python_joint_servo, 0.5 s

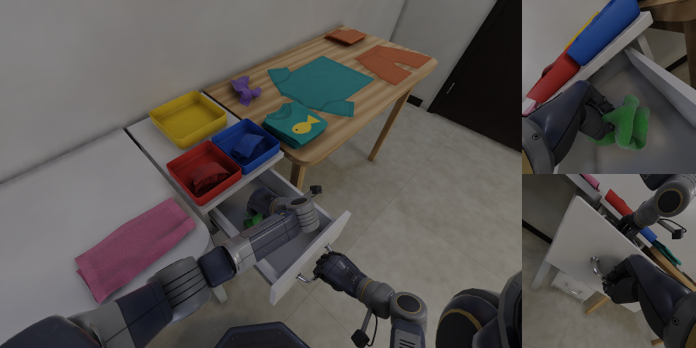R joints 21 -29 15 97 72 -66 -101, 300 -196 642, 30 23 -93, 74 56 38, 0, tips 16 47 122, 20 55 125, 4 47 124, -12 55 121, -27 64 109. L joints -32 38 -38 48 -26 -89 101, 511 -53 678, 16 12 -98, -78 -59 -20, 10, tips 4 -23 123, 21 -47 124, 6 -49 127, -13 -50 123, -28 -49 109. Torso joints 515. Base. Head -6 52. Camera 108 -9 1369, 62 -6 -78, -10 -100 0
right.servo_j([0.368, -0.502, 0.262, 1.687, 1.260, -1.157, -1.770])
right.gripper.move(0.000)
right.move_thumb(0.016, 0.047, 0.122)
right.move_index(0.020, 0.055, 0.125)
right.move_middle(0.004, 0.047, 0.124)
right.move_ring(-0.012, 0.055, 0.121)
right.move_little(-0.027, 0.064, 0.109)
left.servo_j([-0.555, 0.667, -0.667, 0.840, -0.446, -1.548, 1.767])
left.gripper.move(0.010)
left.move_thumb(0.004, -0.023, 0.123)
left.move_index(0.021, -0.047, 0.124)
left.move_middle(0.006, -0.049, 0.127)
left.move_ring(-0.013, -0.050, 0.123)
left.move_little(-0.028, -0.049, 0.109)
torso.move(0.515)
base.move(0.000, 0.000, 0.000)
head.move(-0.098, 0.899)

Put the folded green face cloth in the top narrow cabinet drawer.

right.servo_j([0.371, -0.507, 0.262, 1.692, 1.263, -1.157, -1.769])
right.move_thumb(0.023, 0.074, 0.107)
right.move_index(0.020, 0.034, 0.116)
right.move_middle(0.005, 0.041, 0.120)
right.move_ring(-0.012, 0.053, 0.120)
right.move_little(-0.028, 0.063, 0.109)
left.servo_j([-0.556, 0.668, -0.666, 0.819, -0.450, -1.536, 1.780])
left.gripper.move(0.000)
left.move_thumb(0.019, -0.062, 0.109)
left.move_index(0.019, -0.029, 0.115)
left.move_middle(0.005, -0.037, 0.120)
left.move_ring(-0.012, -0.043, 0.120)
